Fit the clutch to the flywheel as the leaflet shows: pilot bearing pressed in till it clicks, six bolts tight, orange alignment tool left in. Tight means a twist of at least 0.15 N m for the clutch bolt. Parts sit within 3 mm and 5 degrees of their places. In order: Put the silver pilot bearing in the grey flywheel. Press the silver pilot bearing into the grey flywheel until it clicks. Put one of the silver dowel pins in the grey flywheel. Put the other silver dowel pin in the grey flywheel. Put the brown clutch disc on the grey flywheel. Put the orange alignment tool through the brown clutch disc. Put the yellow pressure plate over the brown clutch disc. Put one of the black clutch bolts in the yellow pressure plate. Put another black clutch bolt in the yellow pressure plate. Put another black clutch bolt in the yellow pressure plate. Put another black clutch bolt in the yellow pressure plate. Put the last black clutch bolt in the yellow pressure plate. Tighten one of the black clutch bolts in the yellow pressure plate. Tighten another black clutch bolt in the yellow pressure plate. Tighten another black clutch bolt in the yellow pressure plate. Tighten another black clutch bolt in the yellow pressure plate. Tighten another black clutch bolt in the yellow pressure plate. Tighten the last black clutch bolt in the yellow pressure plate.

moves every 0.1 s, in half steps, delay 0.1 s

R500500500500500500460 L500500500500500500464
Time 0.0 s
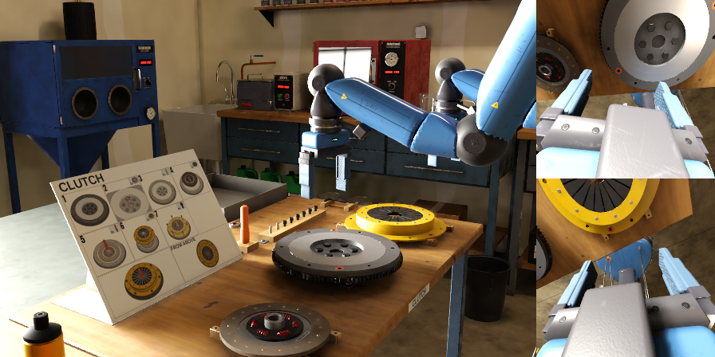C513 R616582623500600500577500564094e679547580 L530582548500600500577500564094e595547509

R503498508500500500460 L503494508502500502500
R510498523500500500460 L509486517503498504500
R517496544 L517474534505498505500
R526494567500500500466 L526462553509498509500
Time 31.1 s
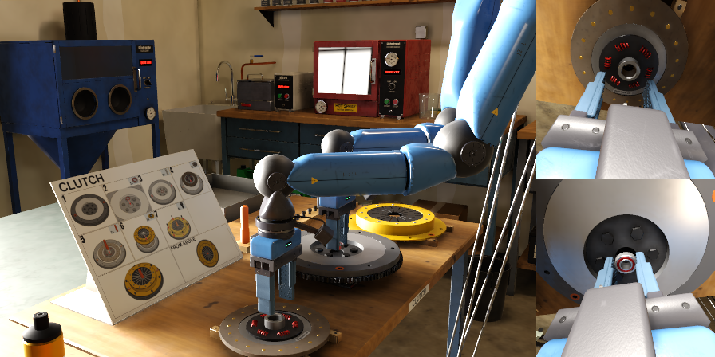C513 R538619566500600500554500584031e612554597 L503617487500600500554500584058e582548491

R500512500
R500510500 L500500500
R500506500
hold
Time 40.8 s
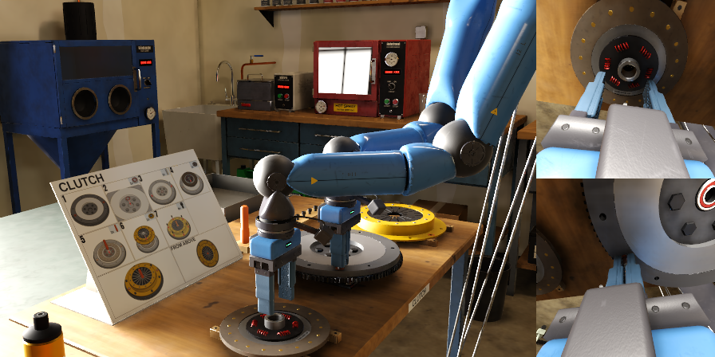C513 R536618535500600500554500584006e599550583 L502617488500600500554500584058e582548491

hold
hold
R502502500500500500515
hold
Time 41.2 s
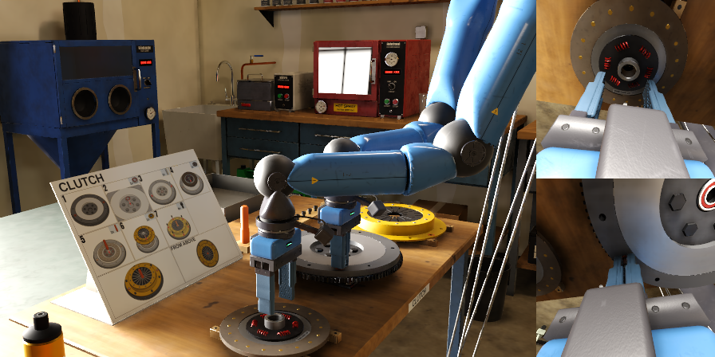C513 R536618535500600500554500584006e599550583 L503617488500600500554500584058e582548491

hold
hold
R500500500
hold
R500490500
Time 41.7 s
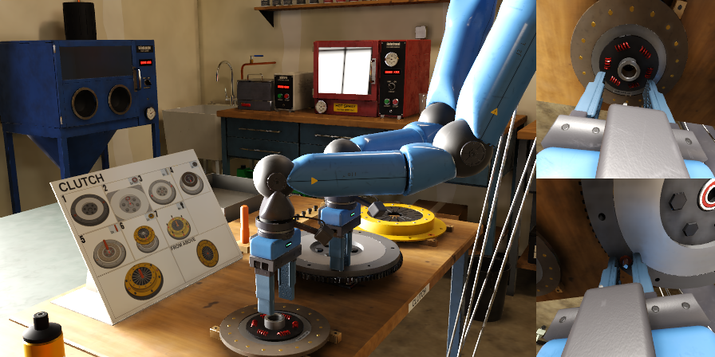C513 R536619535500600500554500584021e599550583 L502617487500600500554500584058e582548491

R500476500
R496460511
R491450532
R481458560
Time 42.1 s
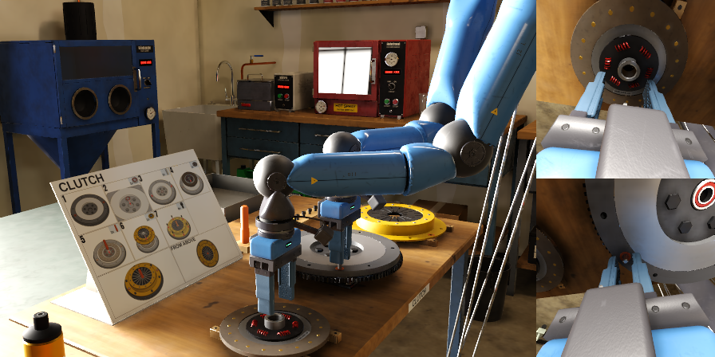C513 R536614536500600500554500584021e600551584 L502617487500600500554500584058e582548491

R469482588
R464500607
R462504611
R462504611
